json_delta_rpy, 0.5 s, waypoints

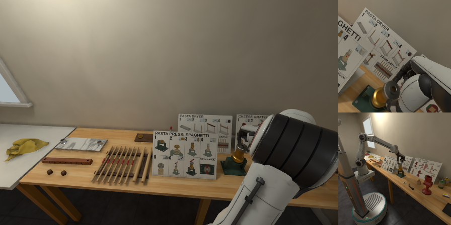R 440 -455 225, -1 1 -100, 97 -22 -1, 31, tips 19 32 176, 22 106 178, 9 62 100, -14 58 89, -30 56 80. Base. Camera 26 130 813, 82 -23 -53, -27 -96 0

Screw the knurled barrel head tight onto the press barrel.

{"arm": {"position": {"x": 0.6, "y": 1.3, "z": -1.3}, "rotation": {"roll": -0.8, "pitch": 0.0, "yaw": -25.0}, "grip": 0.12, "thumb": {"thumb_x": 6.0, "thumb_y": 10.7, "thumb_z": -1.9}, "index": {"index_x": -0.1, "index_y": -7.6, "index_z": -1.3}, "middle": {"middle_x": 0.0, "middle_y": 0.0, "middle_z": -2.1}, "ring": {"ring_x": 0.0, "ring_y": 0.0, "ring_z": -1.8}, "little": {"little_x": 0.3, "little_y": 1.0, "little_z": -1.8}}}
